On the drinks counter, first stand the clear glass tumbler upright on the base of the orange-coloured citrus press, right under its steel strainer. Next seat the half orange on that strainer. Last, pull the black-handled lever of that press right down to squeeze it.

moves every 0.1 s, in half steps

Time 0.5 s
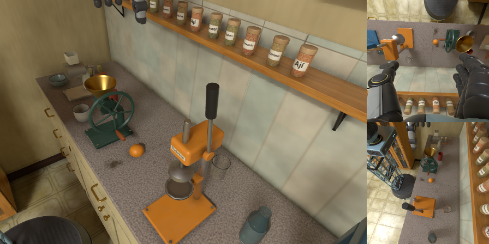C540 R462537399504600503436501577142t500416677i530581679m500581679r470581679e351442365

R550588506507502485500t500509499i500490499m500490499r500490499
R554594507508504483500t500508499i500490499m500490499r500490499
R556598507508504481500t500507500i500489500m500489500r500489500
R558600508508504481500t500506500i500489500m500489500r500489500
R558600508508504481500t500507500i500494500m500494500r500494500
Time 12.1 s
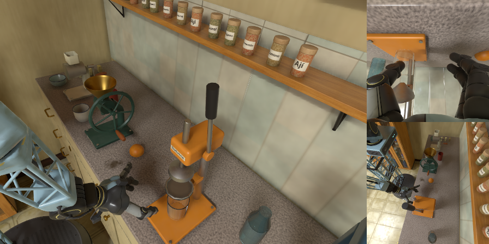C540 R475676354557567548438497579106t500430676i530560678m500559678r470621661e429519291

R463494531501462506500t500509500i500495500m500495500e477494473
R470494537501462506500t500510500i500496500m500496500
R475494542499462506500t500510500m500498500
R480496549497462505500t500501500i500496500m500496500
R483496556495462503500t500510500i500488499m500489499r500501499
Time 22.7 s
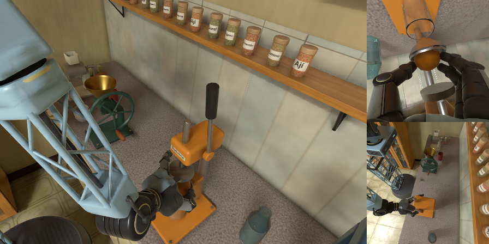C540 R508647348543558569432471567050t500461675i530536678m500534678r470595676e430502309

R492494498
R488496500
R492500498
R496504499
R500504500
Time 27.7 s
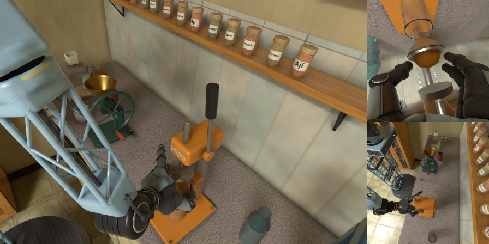C540 R507646349543558569432471567073t500450676i530548678m500546678r470621660e430501309

Rt500499500m500503500
R496498497498502498500r500502498
R488498489497504495500r500502499
R479494482495506493500
R474492478493508493500e477480481
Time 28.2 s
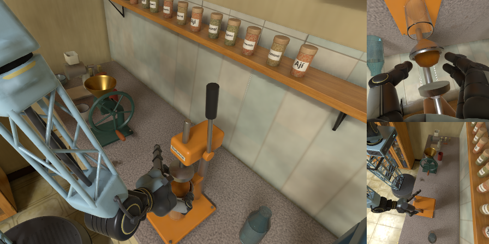C540 R505646347547558567433474569076t500449676i530548678m500548678r470625656e428499308

R466488477491512492500
R454482474492516490500
R445466479492520488500
R441446488494528489500
R449426502496532489500
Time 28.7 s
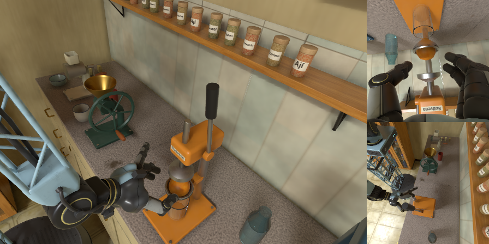C540 R492637341564557552446485583076t500449676i530548678m500548678r470625657e418488306

R462412515498536489500
R481404523500536490500
R494400529500538488500
R504400531500538488500
R510404533500538488500e446436585
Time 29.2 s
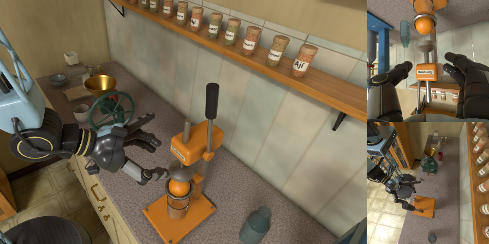C540 R489612346582550527475490596076t500449676i530548678m500548678r470625657e404467323

R519410528501536486500
R524418521499536484500
R527426518500536482500
R527434516500536482500
R526442513498536479500
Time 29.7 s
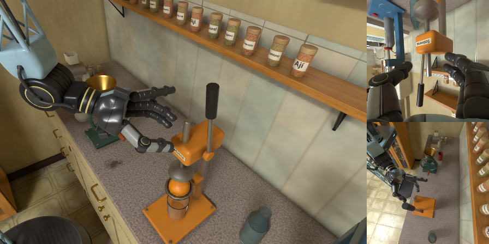C540 R495593350592539502502491600076t500449676i530548678m500548678r470625657e394457342

R524446511498534479500
R523450509498534479500
R519452508496534479500e516506542
R516454509496536479500e523512539
R514456509496536479500
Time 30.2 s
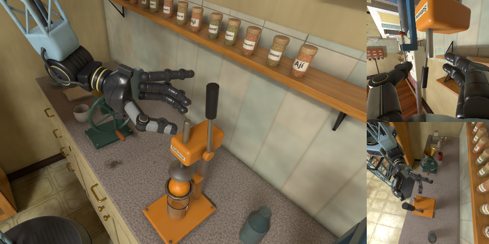C540 R500579351593521470533490594076t500449676i530548678m500548678r470625657e395457354

R513458509497534477500
R513458509495534476500
R513460509494534478500
R512462511496532481500
R508466510496528481500
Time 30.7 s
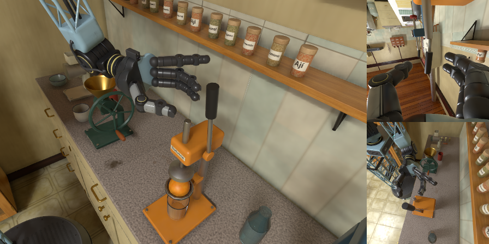C540 R501568352583504444556486582076t500449676i530548678m500548678r470625657e401461364

R507474507495524485500
R505482505496518489500
hold
hold
hold
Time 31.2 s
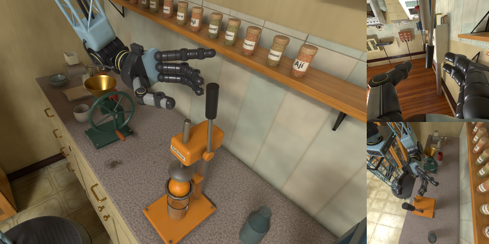C540 R502565352577497436563484576076t500449676i530548678m500548678r470625657e405464368

hold
R502500500
R502498500
R502498498
hold
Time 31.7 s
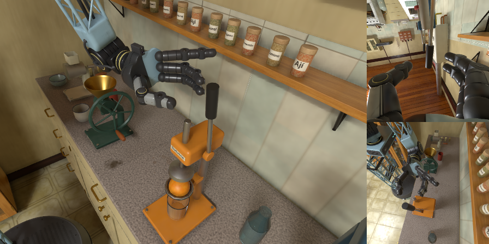C540 R502565352577497436563484576076t500449676i530548678m500548678r470625657e405464368

R502500500
hold
hold
R517494485t500502500i500498500m500498500
R537488469t500505500i500495500m500495500
R550482455t500509500i500491500m500491500e504500472
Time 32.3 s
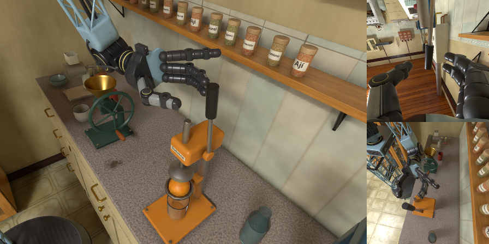C540 R505564351577497436563484576075t500450676i530548678m500548678r470625657e405464366

R550482455t500511500i500489500m500489500
R542484462t500512500i500488500m500488500
R532490474t500512500i500488500m500488500
R517494487t500512500i500488500m500488500
R505498495t500512500i500489500m500489500
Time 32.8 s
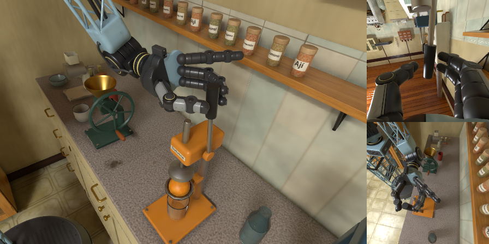C540 R516560341576497436563484576041t500466676i530530678m500530678r470625657e406464362

Rt500513500i500489500m500489500
Rt500513500i500489500m500489500
Rt500506498i500495498m500495498r500499501
Rt500513494i500489495m500489495r500496504
Rt500520489i500483492m500483492r500492507
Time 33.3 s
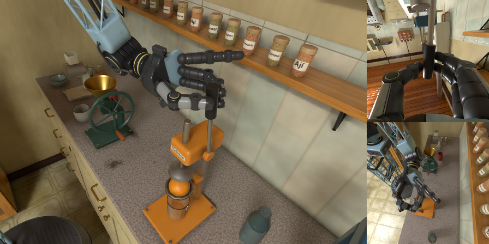C540 R516560341577497436563484576019t500478675i530521678m500521678r470624658e406464362

Rt500522489i500481492m500481492r500491507
Rt500523489i500480492m500480492r500492507
R496500501500500500500t500526488i500477491m500477491r500492506
R488502498503502496500r500492505
R482504490507504493500r500492505
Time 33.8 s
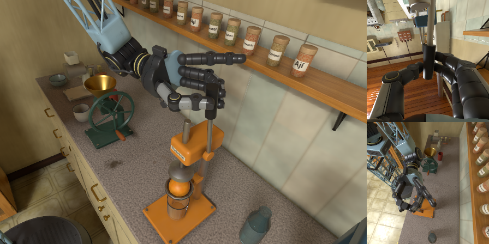C540 R516560340576497436563481575017t500480674i530519677m500520677r470611668e406464362

R471508484513506488500r500494504
R464512476515508485500r500493504
R459516473518510481500
R455520470520512480500
R455524470522512480500r500497502e508506483
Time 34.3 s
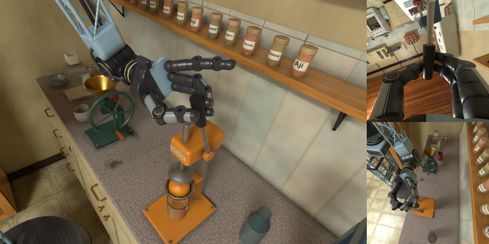C540 R508564333572496430563460567016t500480674i530519677m500519677r470601674e407465360

R455528470524510480500r500497501
R455532470524510480500
R457534473525508479500
R458538475523506478500r500497501
R458542477523506478500
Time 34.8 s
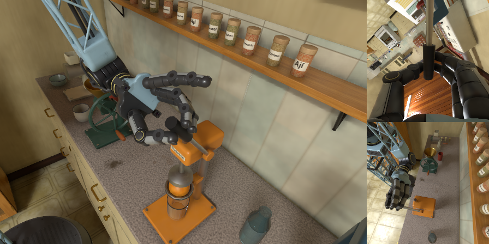C540 R499571325566498425556434551015t500481674i530518677m500519677r470597675e410467355

R460544478522504480500
R463546482522502480500
R466542485518502481500
R471538490515502485500e526522483
R478528496510500490500
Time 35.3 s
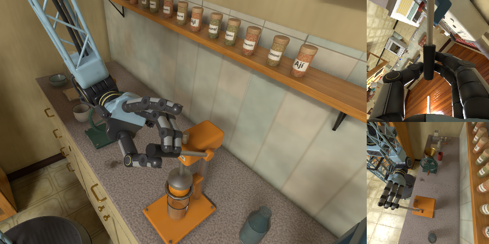C540 R492581319565500424542417536015t500481674i530518677m500519677r470595676e416472351

R482522498507500493500
R485520501505500495500
R485518503505500495500
R485518503505500495500
R487518503505500495500m500476490
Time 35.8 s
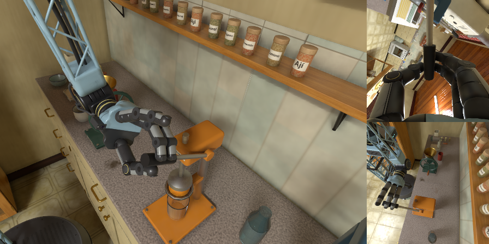C540 R490585317565499424536412531014t500482674i530518677m500520677r470595676e419475349

R485520503505500497500
R483524503507500497500t500521489m500476490
R483526505507500497500t500517491i500479491m500477490
R480524506505500497500t500512493i500480491m500477490
R480522508t500509495i500480492m500477491
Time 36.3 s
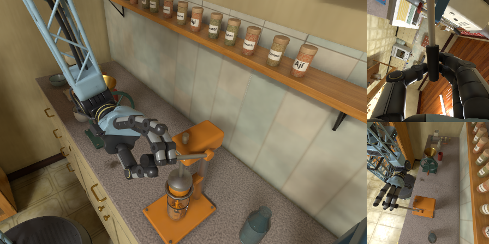C540 R489588316564500423530408526010t500491671i530521678m500524679r470595676e421477347

R480518508500498502500t500507496i500480492m500477491
hold
R482516509m500475491
hold
Rm500474491
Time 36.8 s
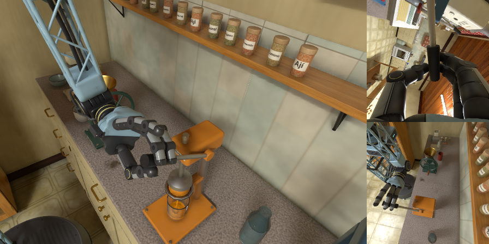C540 R489588316564500423529407525011t500493670i530523679m500527680r470595676e422477347

hold
hold
hold
hold
hold
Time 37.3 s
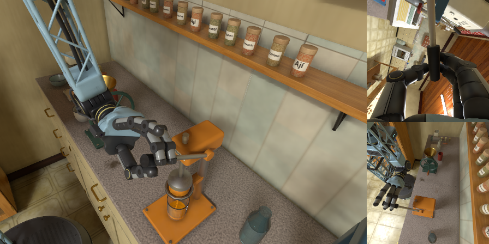C540 R489588316564500423529407525011t500493670i530523679m500527680r470595676e422477347

hold
hold
hold
hold
Rm500474491
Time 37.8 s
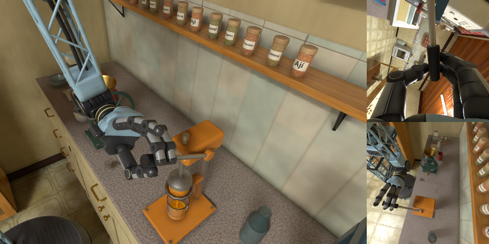C540 R489588316564500423529407525011t500493670i530523679m500527680r470595676e422477347

hold
hold
hold
hold
hold
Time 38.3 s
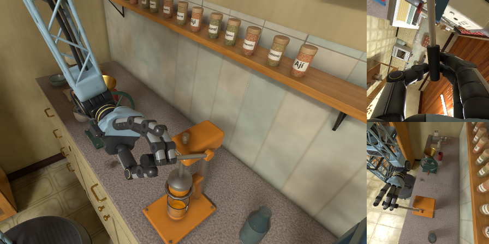C540 R489588316564500423529407525011t500493670i530523679m500527680r470595676e422477347

hold
hold
R485504511494498509500t500503498i500489496m500487496
R491490514489498516500t500501500i500499500m500499500
R498474522483498521500t500499500i500501500m500501500
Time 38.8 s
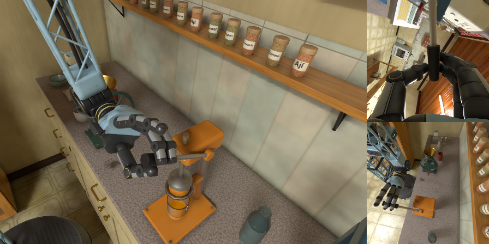C540 R489587316564501423533410527013t500491671i530524679m500527680r470595676e420476348

R509460528479498524500e472472519
R516452532476498526500t500500499i500499499m500500499
R522450531476498528500t500500499m500499499
R528450532474496527500t500495500i500500498m500502499r500502499
R529452537472496527500t500483503i500503498m500503498r500515492
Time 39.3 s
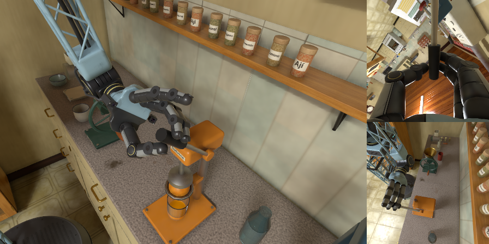C540 R495576322565500424552427544020t500489671i530530680m500533680r470596676e412469354

R532458535472494527500t500474504i500505497m500505497r500520489
R536462536472494527500t500481504i500504497r500520488
R538464534472492525500m500502498r500515489e487490514
R540466537472492525500m500499499e490492510
R540472535472490525500t500498501m500498499r500505495
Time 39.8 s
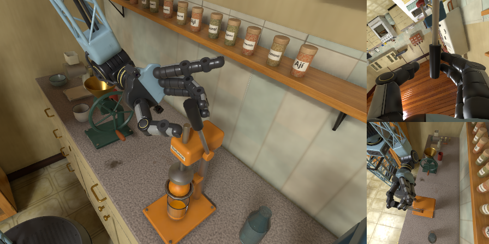C540 R504566331569497427563453562048t500467675i530536677m500539677r470620661e408465358

R542476535475488523500i500498500m500497499r500505496
R540480537477488522500m500496500
R534484533478490520500i500498501m500496500
R527490526482490517500i500498501m500496500r500504496
R518494520487492514500i500498501m500496500
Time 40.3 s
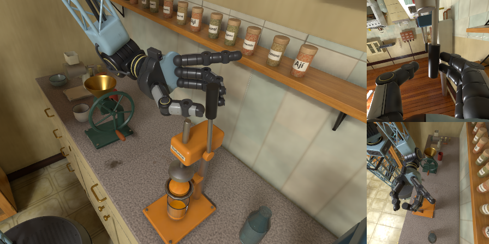C540 R514561340575497434564479574046t500466676i530535677m500535677r470622659e407464362

R498496522m500498500r500503497
R476500528i500498500m500499501r500503497
R455502540m500499501
R445502548e483490515
R441502549e484490517
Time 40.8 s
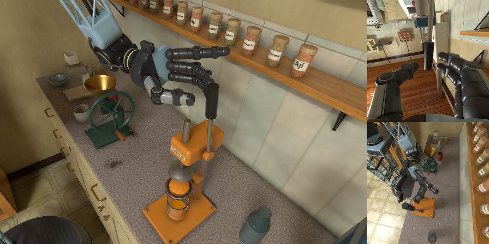C540 R509561347577497436563483576044t500466676i530533678m500533678r470621660e403462365

R444504546m500499500r500503497e486492520
R453502539e488494518
R465500530
R480502516r500503497
hold
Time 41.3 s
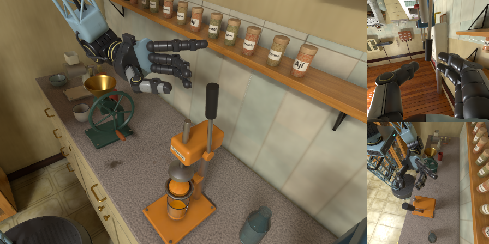C540 R496561357577497436562483576043t500466676i530532678m500532678r470620662e400461369

Rr500503497
Rr500503497
Rr500503497
Rr500503497
R498500500
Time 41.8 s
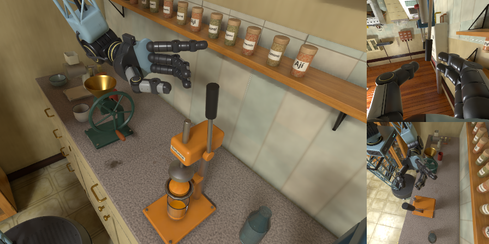C540 R497561357577497436563483576043t500466676i530532678m500532678r470617664e400461369

hold
hold
Rr500506495
hold
hold
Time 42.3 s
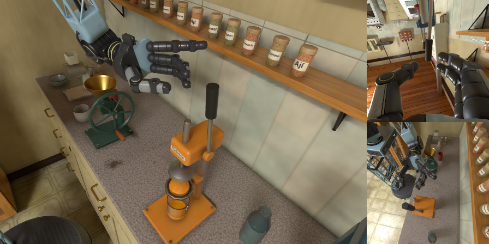C540 R496561357577497436563483576043t500466676i530532678m500532678r470617663e400461369

Rr500505496
Rr500505496
Rr500505496
Rr500504496
hold
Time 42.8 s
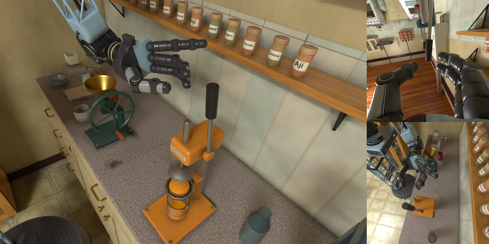C540 R496561357577497436563483576043t500466676i530532678m500532678r470623659e400461369

Rr500503497
hold
Rr500503497
Rr500504496
hold
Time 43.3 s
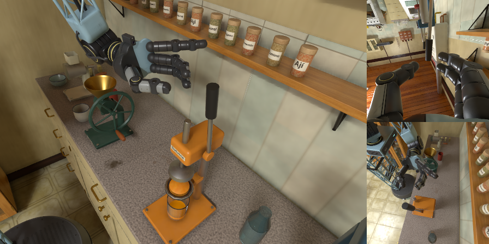C540 R496561357577497436563483576043t500466676i530532678m500532678r470621660e400461369

hold
hold
hold
hold
hold
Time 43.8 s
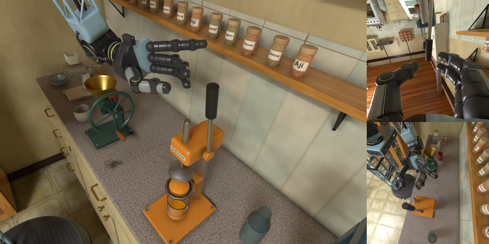C540 R496561357577497436563483576043t500466676i530532678m500532678r470621660e400461369

done
